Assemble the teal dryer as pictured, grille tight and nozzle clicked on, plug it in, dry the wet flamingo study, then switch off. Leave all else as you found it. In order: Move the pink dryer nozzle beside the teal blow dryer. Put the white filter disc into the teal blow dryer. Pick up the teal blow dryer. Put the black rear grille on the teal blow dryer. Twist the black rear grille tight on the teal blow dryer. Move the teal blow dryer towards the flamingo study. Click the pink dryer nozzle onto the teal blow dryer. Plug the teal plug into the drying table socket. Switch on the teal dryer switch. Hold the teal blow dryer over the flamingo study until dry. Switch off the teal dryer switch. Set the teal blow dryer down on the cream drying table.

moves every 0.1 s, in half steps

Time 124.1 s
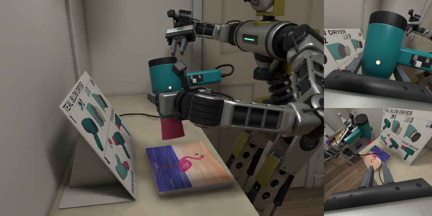C518 R512535512482557420406515532024e531517626 L499550432463508592593501537077e587559404

L480492490507504501500
L489494498506502500500
L490494502506500500500
L492494503506500500500
L492494506506500500500
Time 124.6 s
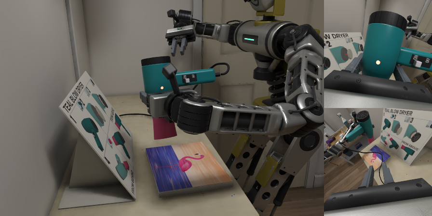C518 R512535512482557420406515532024e531517626 L495549431464502593593500536077e581559406

L495496509506500500500
L495496512506500500500
L496496513506500500500
L495494514506500500500
L495494514506498500500
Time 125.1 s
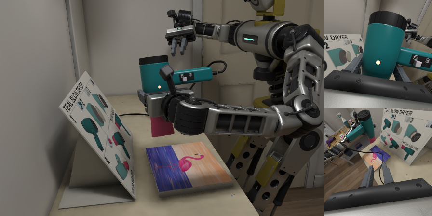C518 R512535512482557420406515532024e531517626 L493548434464498593593498536077e580560407

L495494514506498500500
L492494520508500500500
L490494529511500500500
L485494543514498499500
L482492552518496501500
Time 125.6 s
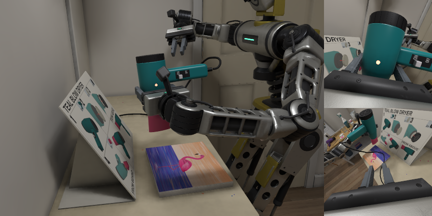C518 R512535512482557420406515532024e531517626 L490547441463490592593495537077e579564410

L484492550518498501500
L486494542516498501500
L489496530513500501500
L492496520508500500500
L495496514506500500500
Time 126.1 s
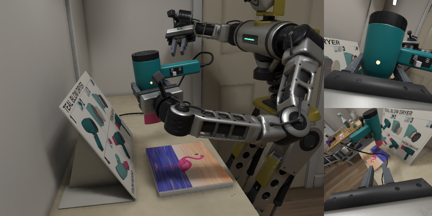C518 R512535512482557420406515532024e531517626 L487546451462478590592491537077e578570415

L496498516506500500500
L496498516506500500500
L496498513506498500500
L499498513
L500498511
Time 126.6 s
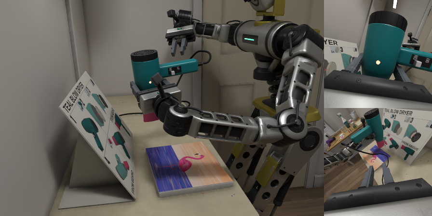C518 R512535512482557420406515532024e531517626 L486546455461474588592490538077e578572417

L503498514501500499500
L505498515501498499500
L508498515
L515498516499498499500
L527500524494494495500
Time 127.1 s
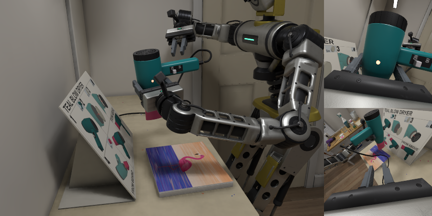C518 R512535512482557420406515532024e531517626 L488546459459475588591489539077e581574418

L542502534490490493500
L557502544486486492500
L567504554483484489500
L564506551483486489500
L553506540486490492500
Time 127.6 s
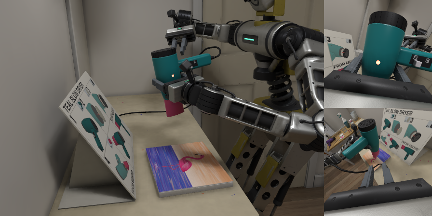C518 R512534512482557420406515532024e531517626 L502548470446491584584488553077e600571409

L535504524490494493500
L522502512493498496500
L513500501494498497500
L508500494497500497500
L505500491497500497500
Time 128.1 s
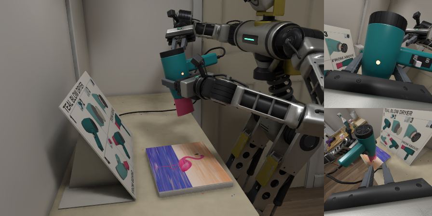C518 R512535512482557420406515532024e531517626 L508549473443500582582489556077e606565404

L504502490496500499500
L504502490496500499500
L504502487497500497500
L504502487496502499500
L504500484496502499500
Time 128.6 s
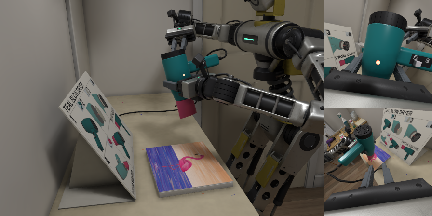C518 R512535512482557420406515532024e531517626 L509550470444504583582491556077e607562403

L505500480494500497500
L506504476491502498500
L510508466489502498500
L512512451484504496500
L516516444483504495500
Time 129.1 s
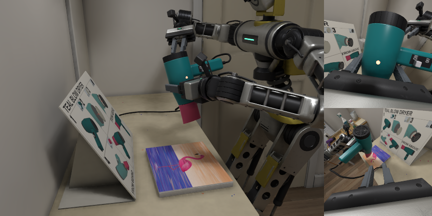C518 R512535512482557420406515532024e531517626 L511552461445513583583495556077e610557400

L517516440481504494500
L517520440480506495500
L517520440480506495500
L514514458487504496500
L509502481
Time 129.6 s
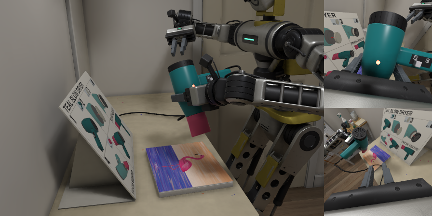C518 R512535512482557420406515532024e531517626 L515557447450529582585500552077e614549397

L506498497
hold
hold
hold
hold
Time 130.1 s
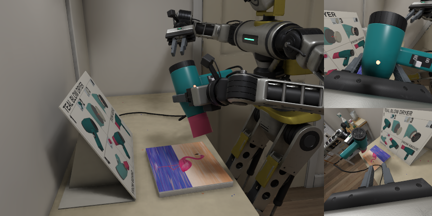C518 R512535512482557420406515532024e531517626 L516557446450530582585501552077e615549397

hold
hold
hold
L475488480507506504500
L450478462516512509500
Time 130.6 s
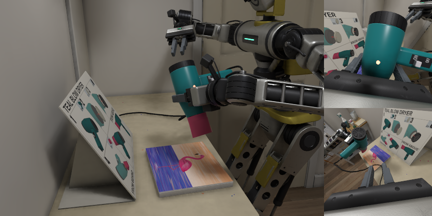C518 R513534512482557420406515532024e531517626 L514556445451528583586501551077e612550397

L438474452520516510500
L437476450522516509500
L446476456519514509500
L456482465516512506500
L469488477510506504500
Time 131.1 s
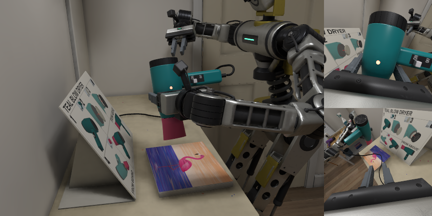C518 R512535512482557420406515532024e531517626 L499550433463508592593501538077e588559404

L480490487507504501500
L487492493506502500500
L489494498507502501500
L490494502
L492494506504500501500
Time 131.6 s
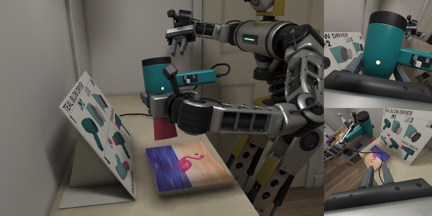C518 R512535512482557420406515532024e531517626 L495549431465503594594500535077e581559406

L493494507506500500500
L495496509
L495496512504500498500
L496496513506498500500
L495494514506498500500
